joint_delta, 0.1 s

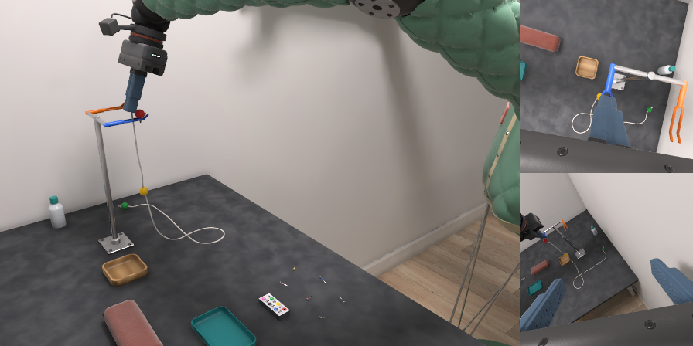R joints 115 43 -81 103 -87 66 36, 801 -71 1345, 58 49 -66, 56 -82 -11, 110. L joints -50 139 51 86 -81 82 91, 908 392 1128, 21 29 -93, 82 -58 0, 0. Torso joints 571. Camera 403 1132 1353, 28 -87 -40, -95 -30 0

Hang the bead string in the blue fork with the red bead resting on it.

L500500500500501500500540
